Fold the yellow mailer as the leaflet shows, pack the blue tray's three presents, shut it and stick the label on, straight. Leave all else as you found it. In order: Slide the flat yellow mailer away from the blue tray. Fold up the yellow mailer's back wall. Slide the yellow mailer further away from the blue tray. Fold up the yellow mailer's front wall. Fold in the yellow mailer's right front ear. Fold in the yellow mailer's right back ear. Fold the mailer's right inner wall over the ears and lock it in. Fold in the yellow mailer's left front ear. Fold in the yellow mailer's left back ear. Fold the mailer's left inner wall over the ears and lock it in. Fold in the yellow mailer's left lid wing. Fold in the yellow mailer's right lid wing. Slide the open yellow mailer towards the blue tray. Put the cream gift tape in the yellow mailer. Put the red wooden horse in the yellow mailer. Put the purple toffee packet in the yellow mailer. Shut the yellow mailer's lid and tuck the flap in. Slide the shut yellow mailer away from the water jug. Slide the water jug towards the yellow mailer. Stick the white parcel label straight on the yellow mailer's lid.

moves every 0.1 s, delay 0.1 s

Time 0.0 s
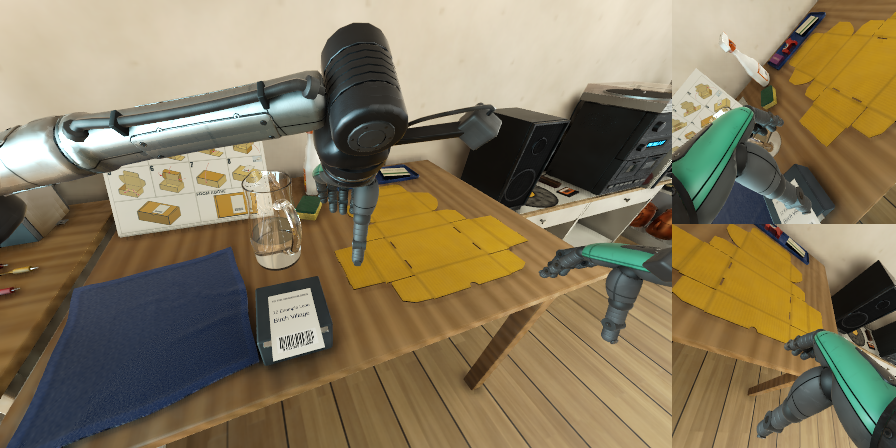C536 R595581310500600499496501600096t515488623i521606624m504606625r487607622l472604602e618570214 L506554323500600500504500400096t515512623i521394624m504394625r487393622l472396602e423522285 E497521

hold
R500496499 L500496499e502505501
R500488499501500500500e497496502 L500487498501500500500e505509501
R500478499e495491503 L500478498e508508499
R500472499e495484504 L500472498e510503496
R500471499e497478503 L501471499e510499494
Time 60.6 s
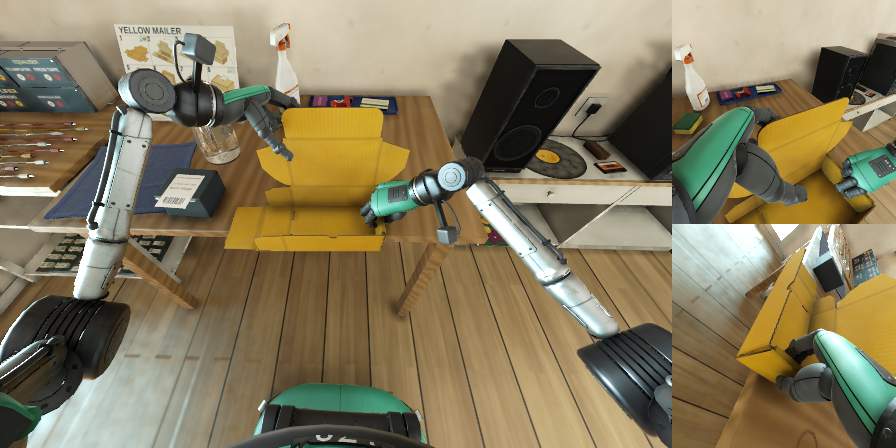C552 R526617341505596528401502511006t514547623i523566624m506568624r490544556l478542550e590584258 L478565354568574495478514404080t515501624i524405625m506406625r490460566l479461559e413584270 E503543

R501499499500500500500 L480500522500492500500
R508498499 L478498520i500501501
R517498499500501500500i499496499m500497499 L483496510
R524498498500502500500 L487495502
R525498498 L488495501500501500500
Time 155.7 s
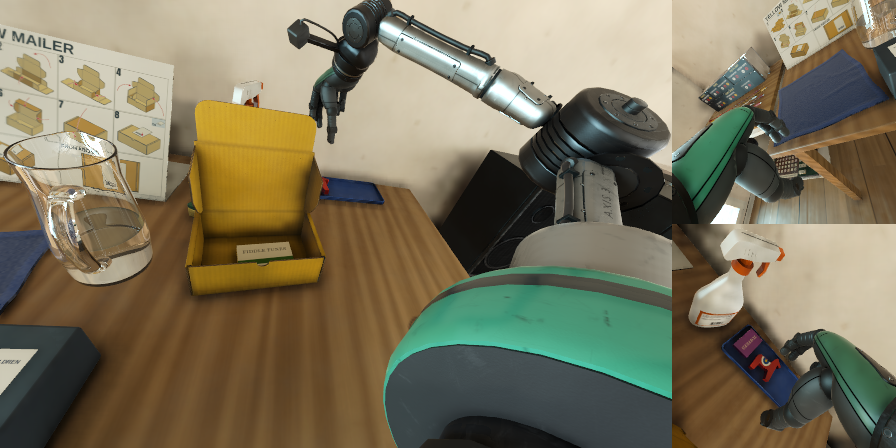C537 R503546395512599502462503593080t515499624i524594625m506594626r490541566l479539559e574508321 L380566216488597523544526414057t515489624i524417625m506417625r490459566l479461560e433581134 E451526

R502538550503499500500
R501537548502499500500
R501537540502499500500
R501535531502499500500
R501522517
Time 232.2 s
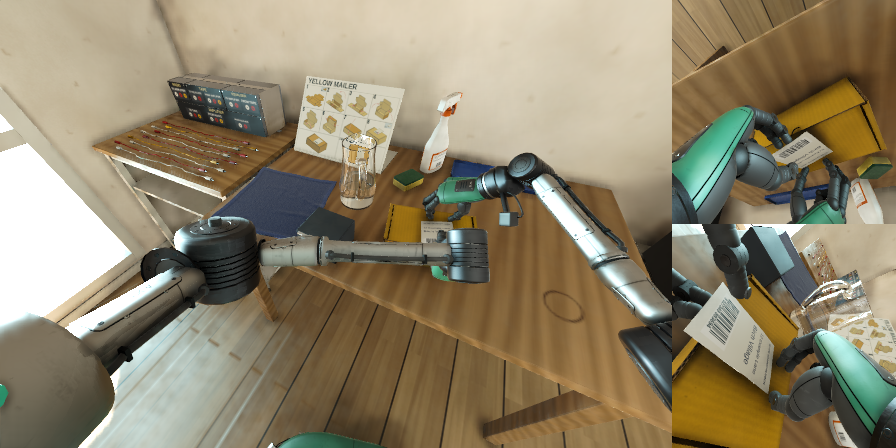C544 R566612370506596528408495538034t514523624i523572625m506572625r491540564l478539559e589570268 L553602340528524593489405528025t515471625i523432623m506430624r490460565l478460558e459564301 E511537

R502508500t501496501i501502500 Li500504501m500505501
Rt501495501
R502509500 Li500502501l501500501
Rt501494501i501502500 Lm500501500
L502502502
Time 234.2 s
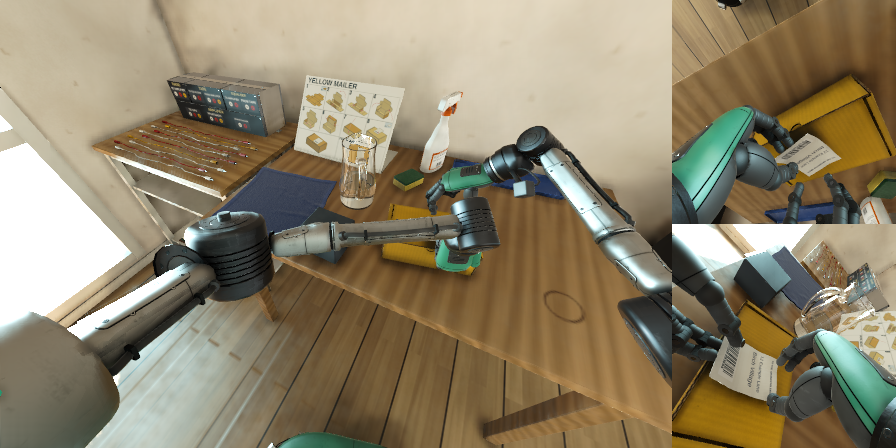C544 R565604364500600508408497539039t515520624i523574626m506574626r491540566l479539560e587563272 L557604344528540587494410543020t515470625i523435626m506436625r490460566l479460560e464562300 E511537

R499502495498500501500 L505502508494500502500e511485502
R498502495 L503503505495500501500i501500500e508490500
L502503504496500501500e506493500
L502503504497501501500e506494500
L502503502
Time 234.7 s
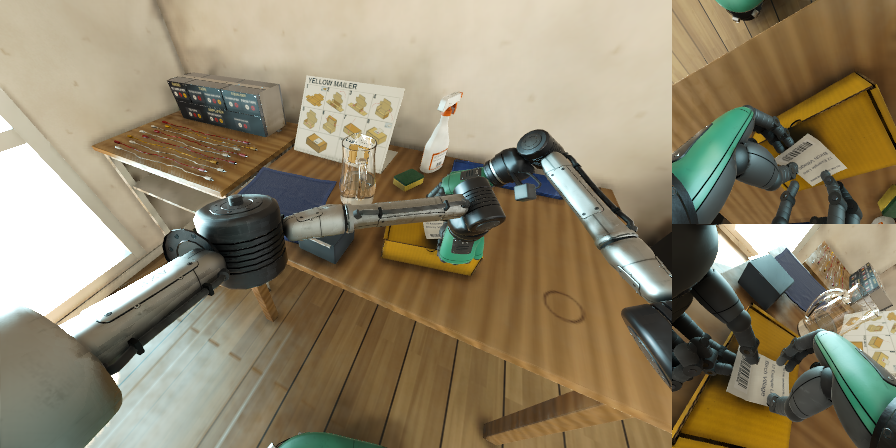C544 R564605362500600506408497539039t515520624i523574626m506574626r491540566l479539560e588565271 L560605348527549583497414552020t515470625i524436625m506436625r490460566l479460560e469555301 E511537

L501500501499500500500
hold
hold
Li499500500
L500500500
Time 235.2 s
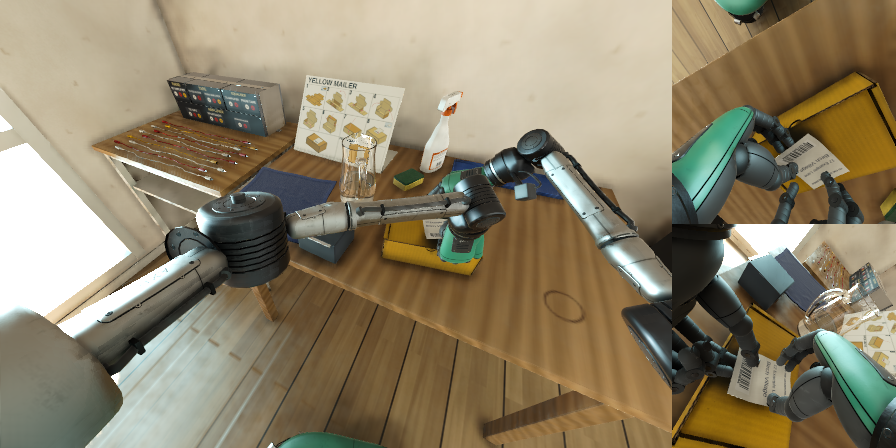C544 R564605362500600506408497539039t515520624i523574626m506574626r491540566l479539560e588565271 L560606348527550582498415553020t515470625i524436625m506436625r490460566l479460560e470554301 E511537

Li499501500
L500499499
hold
hold
Li501500500
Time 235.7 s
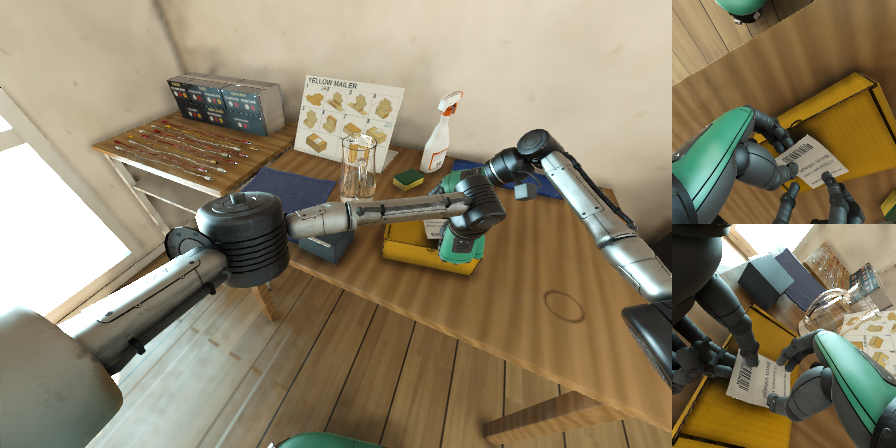C544 R564605362500600506408497539039t515520624i523574626m506574626r491540566l479539560e588565271 L560606348527550582498415553019t515470625i523437625m506436625r490460566l479460560e470554301 E511537

hold
L500500501501501501500i501499500
L502500503501503503500
L502500504501505503500
L499500502501506503500
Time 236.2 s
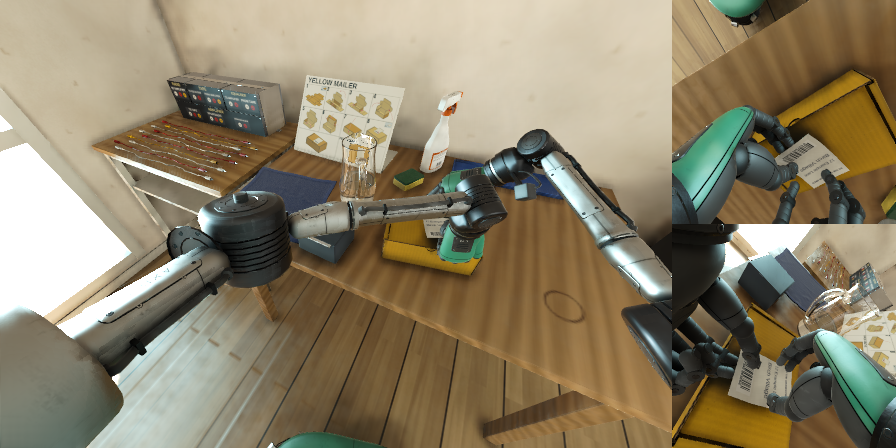C544 R564605362500600506408497539039t515520624i523574626m506574626r491540566l479539560e588565271 L561606349528550582501415552020t515470625i524436625m506436625r490460566l479460560e471554300 E511537

L495500500501506503500
L494500499501506502500i499500500
L495500500501505501500
L498500500500502501500
hold
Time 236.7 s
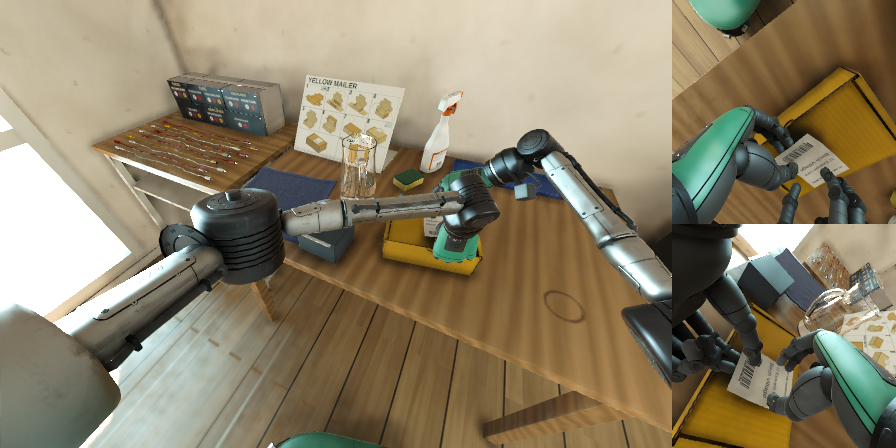C544 R564605362500600506408497539039t515520624i523574626m506574626r491540566l479539560e588565271 L559606349534550580509414550020t515470625i523436625m506436625r490460566l479460560e469554302 E511537

hold
hold
R499506498
R497518496
R497524496 Li501500500
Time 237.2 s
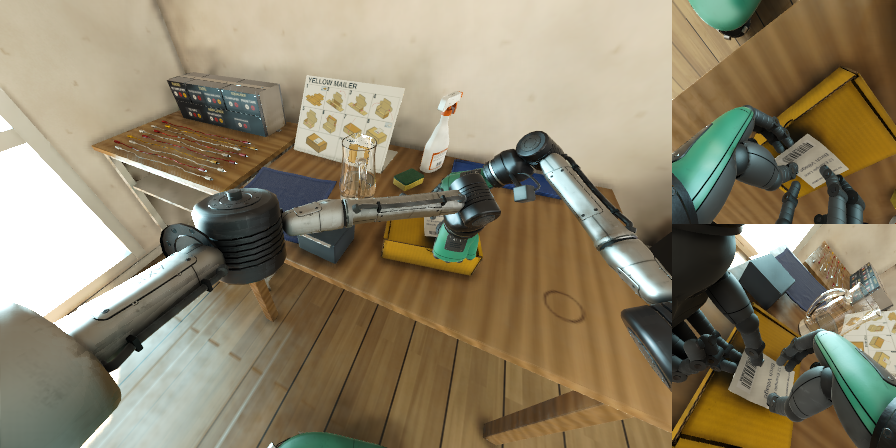C544 R564606362500600506408497539039t515520624i523574626m506574626r491540566l479539560e588565270 L559606349534550580509414550020t515470625i523436625m506436625r490460566l479460560e469554301 E511537

R498521497
R500516499
R501516499 Li500501500
hold
R501513499t499500501
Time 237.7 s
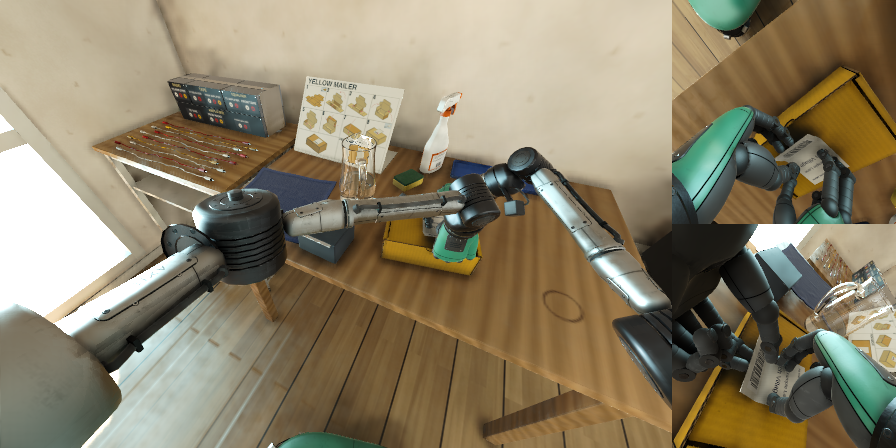C544 R563612362500600507408497539039t516520624i523574626m506574626r491540566l479539560e587568270 L559606349534550580509414550020t515470625i524435626m506436625r490460566l479460560e470554302 E511537

R501511500i501499500
R501510500
Rt499501501
hold
hold
R501510500
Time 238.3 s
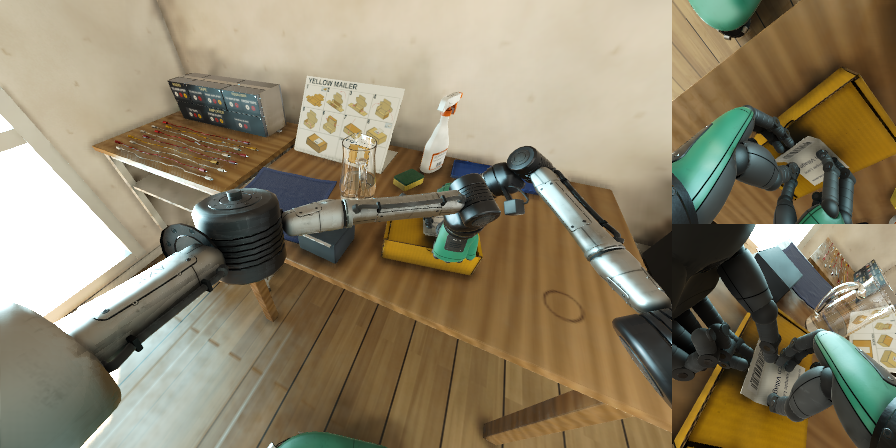C544 R563612362501600506408498539038t515520625i524573626m506574626r491540566l479539560e587568270 L559605349534550580509414550020t515470625i524436626m506436625r490460566l479460560e469554302 E511537

hold
R501509500t499501500 L491497497
L475489489
R501508500t499501500 L459484490500501500500
L451483499500502500500
L449485510499506500500
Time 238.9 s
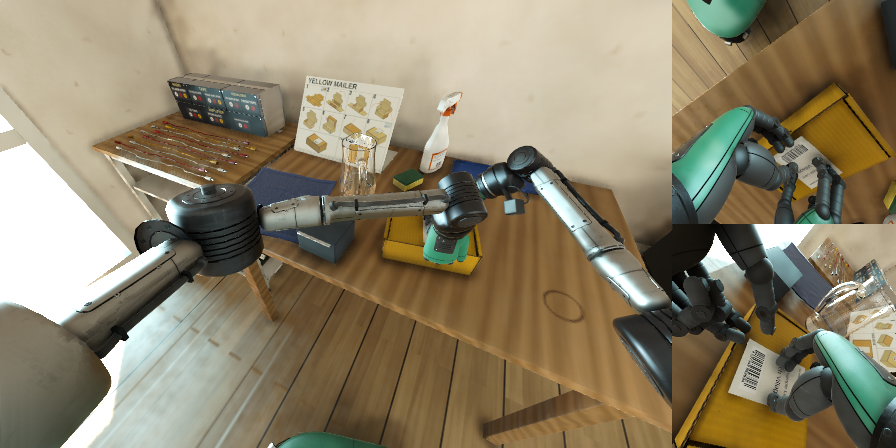C544 R563612361501600506408498539038t515521624i524573626m506574626r491540566l479539560e587568270 L550602346534550580510414550020t515470625i524436626m506436625r490460566l479460560e458553305 E511537

L450487516499512500500
L452489519500517500500
L453490520500519500500e447490495
L454491521500519501500
L455491521499519501500
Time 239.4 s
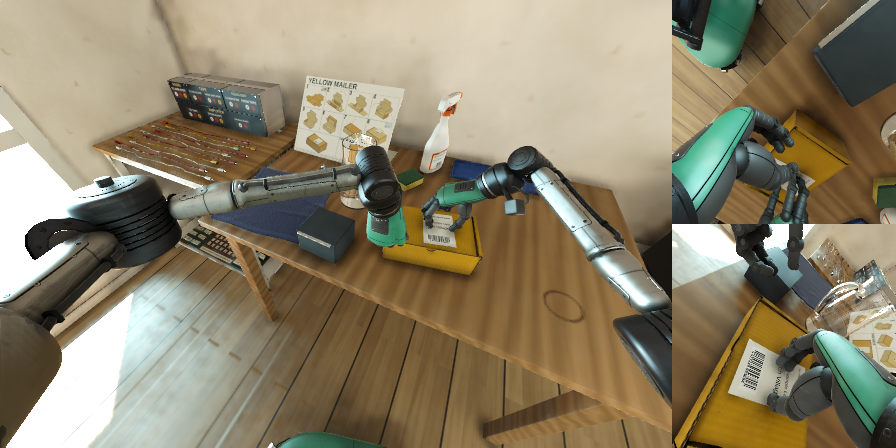C544 R563612361501600506408498539038t515520624i524573626m506574626r491540566l479539560e588568270 L525595352551550570520414546020t515470625i524436626m506436625r490460566l479460560e430550306 E511537

L466493516499515500500
L483497509500508500500
hold
hold
hold
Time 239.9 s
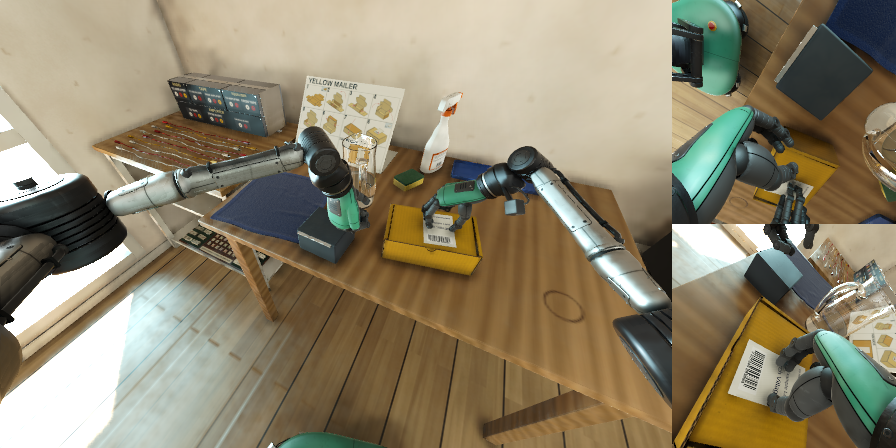C544 R563612361501600506408498539038t515520625i524573626m506574626r491540566l479539560e588568270 L512592357565550558529414541020t515470625i524436626m506436625r490460566l479460560e417548303 E511537

Rt499501500
L500501502
L501502503
hold
L501501501
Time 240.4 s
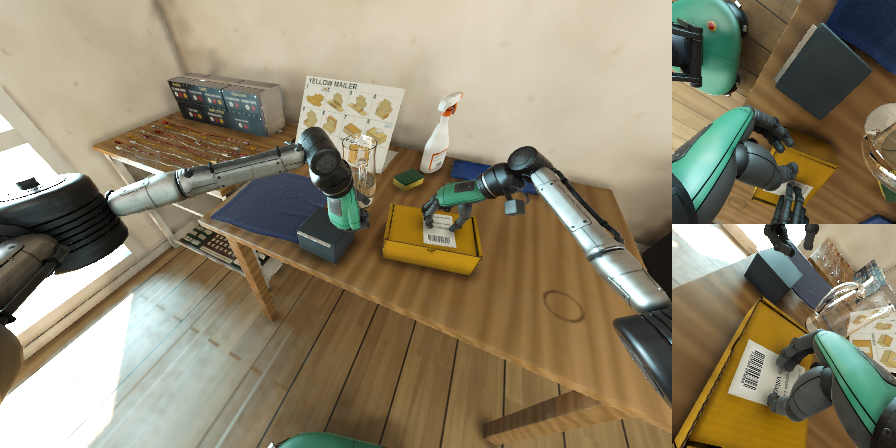C544 R563612361501600506408498539038t515520624i524573626m506574626r491540566l479539560e587568270 L512592358564550558530414541020t515470625i524436626m506436625r490460566l479460560e417548303 E511537

hold
hold
R500507498504500500500
R499507497508500499500
R498506496510500498500
R498505496510500498500t500502500i500501500
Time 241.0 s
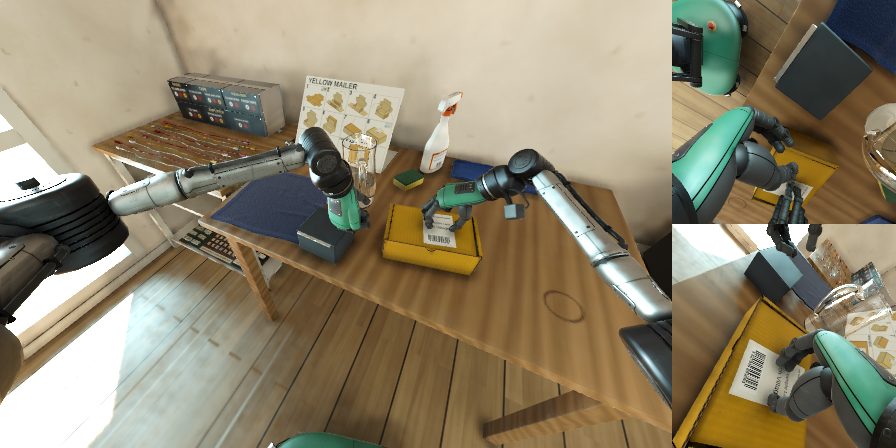C544 R563612361502599512408497539038t514520624i524573626m506574626r491540566l479539560e589570267 L512592358564550558530414541020t515470625i524436626m506436625r490460566l479460560e417548303 E511537

R497505496510499498500
R496504494509499498500
R495505488506500499500t502503500i500502500
R494505481
R494505476500500500500t503501500
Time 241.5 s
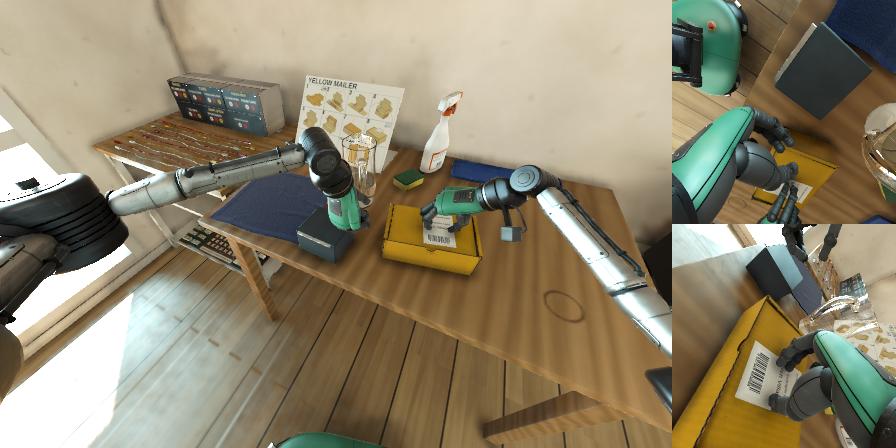C544 R561612358506596527408495538037t513521624i523572625m506574626r491540566l479539560e594576258 L512592358564550558530414541020t515470625i524436626m506436625r490460566l479460560e417548302 E511537

R494504477
R496504485t504499500
hold
R500504498t504498501i501500500
hold
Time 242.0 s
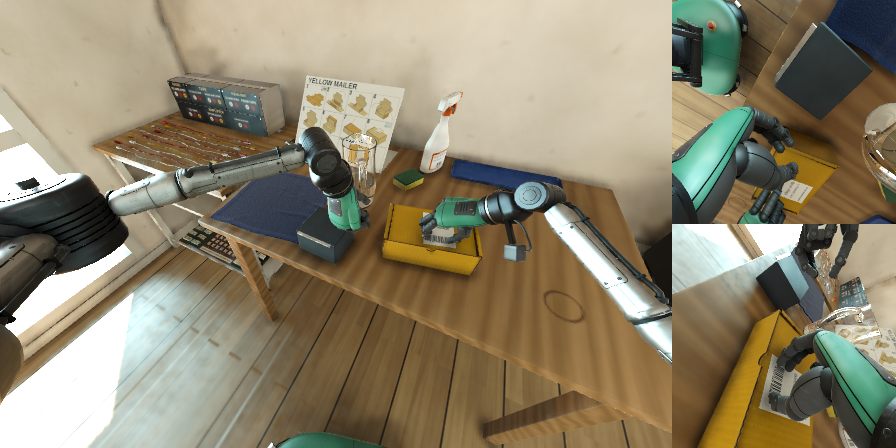C544 R559612350506596528408495538036t514522624i523574625m506574626r491540566l479539560e598579251 L512592358564550558530414541020t515470625i524436626m506436625r490460566l479460560e417548302 E511537

Rt505498501
R500504496t505497500
R499504496
R502504504t505497500
R505503515t505497501
R507503522
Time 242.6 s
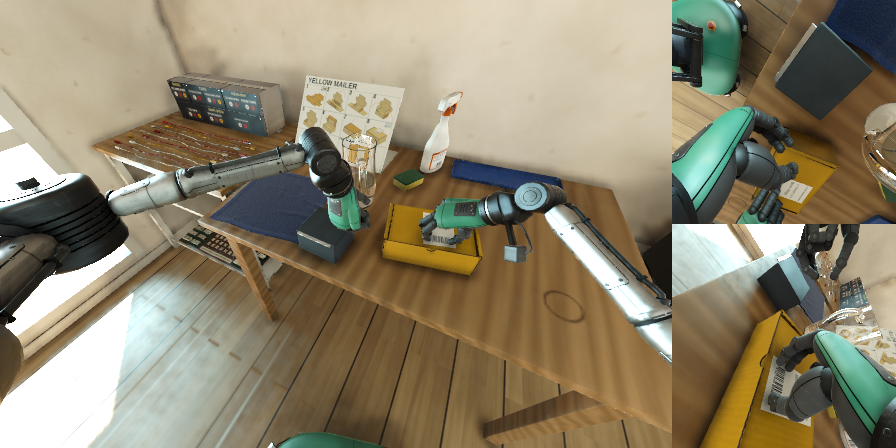C544 R559612350506596528408495538038t516521624i524574625m506574626r491540566l479539560e598579251 L512592358564550558530414541020t515470625i524436626m506436625r490460566l479460560e417548303 E511537

R507504525t499497501i500499500
R508504525t497498500
R508504525
R508504525t495499500
R508503525t495499500
